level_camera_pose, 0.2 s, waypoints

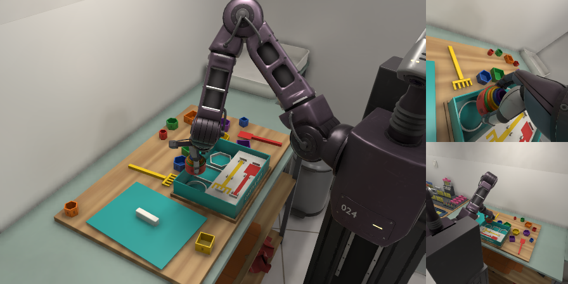R -19 655 817, 0 100 1, -13 -1 99, 54, tips 13 4 105, 20 70 105, 5 71 105, -9 35 47, -18 35 43. Base. Camera 773, 3 58 81, 100 -5 0
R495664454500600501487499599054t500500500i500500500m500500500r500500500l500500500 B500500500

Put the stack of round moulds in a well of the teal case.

R495668450500600500488500599040t501511500i499494500m500494499
